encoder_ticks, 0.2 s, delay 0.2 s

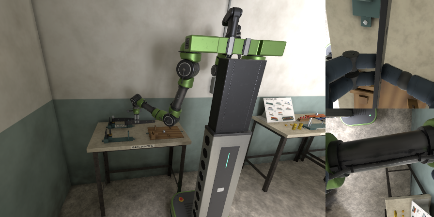R joints -3 77 129 -2 114 2, 271 -205 1545, 0 0 -100, 100 0 0, 126, tips 0 -75 146, 12 74 147, -12 74 147. L joints 49 8 102 23 -89 136, 396 542 972, -15 -1 -99, 99 2 -15, 0, tips 0 8 128, 12 -8 130, -12 -8 130. Torso joints 747. Base. Camera -857 557 1584, 92 -18 -35, -18 -98 5
2013,2930,3512,2023,3344,2065,126,0,-75,146,12,74,147,-12,74,147,2608,2140,3208,2311,1041,3594,0,0,8,128,12,-8,130,-12,-8,130,747,0,0,2048

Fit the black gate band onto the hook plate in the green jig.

2014,2929,3512,2025,3344,2064,126,0,-75,146,12,74,147,-12,74,147,2729,2235,3113,2346,992,3491,1,0,-8,116,12,6,121,-12,6,121,747,0,0,2048
